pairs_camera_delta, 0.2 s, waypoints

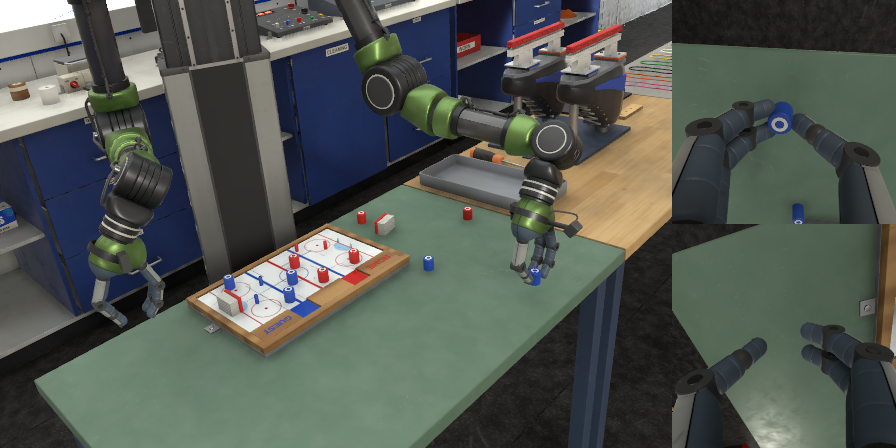R -346 151 1084, 10 88 46, 82 -34 47, 31, tips 0 -25 146, 12 23 147, -12 24 147. L 358 88 1147, 15 86 48, -74 42 -52, 12, tips 0 14 145, 12 -16 147, -12 -14 146. Base. Camera 693, -10 -88 -46

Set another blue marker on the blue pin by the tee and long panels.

R: position x=-1 y=+1 z=+0 rotation rx=+0.4 ry=+0.5 rz=-0.3 grip=+1 thumb thumb_x=+0 thumb_y=+0 thumb_z=+0 index index_x=+0 index_y=+1 index_z=+0 middle middle_x=+0 middle_y=+1 middle_z=+0 | L: position x=-73 y=-18 z=+6 rotation rx=+0.1 ry=-0.7 rz=-0.5 grip=-12 thumb thumb_x=+0 thumb_y=-11 thumb_z=-4 index index_x=+0 index_y=+11 index_z=-4 middle middle_x=+0 middle_y=+8 middle_z=-3 | base forward=+0 left=+0 turn_left=+0.0
